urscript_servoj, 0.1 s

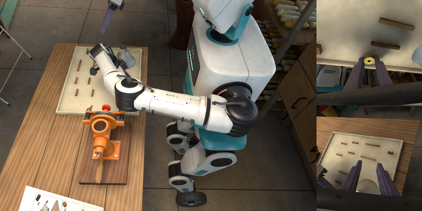R joints 114 82 -112 99 -66 59 6, 515 -365 168, 44 44 -78, 19 -90 -40, 39. L joints 87 -12 -106 55 -53 78 -98, 361 -151 23, -46 -19 -86, 38 -92 0, 27. Torso joints 355. Base. Camera 305 577 835, -6 -59 -80, -100 2 6
servoj([1.9983, 1.4324, -1.9465, 1.7309, -1.1467, 1.0276, 0.1028]) # right
rq_move(177) # right
servoj([1.5176, -0.2103, -1.8444, 0.9627, -0.9243, 1.3685, -1.7040]) # left
rq_move(202) # left
set_torso([0.355])
set_base([0.000, 0.000, 0.0000])

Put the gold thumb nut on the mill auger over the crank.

servoj([1.9666, 1.4306, -1.9396, 1.7309, -1.0580, 1.0003, 0.0774]) # right
rq_move(169) # right
servoj([1.5632, -0.1690, -1.8248, 1.0385, -0.9098, 1.3602, -1.6260]) # left
rq_move(254) # left
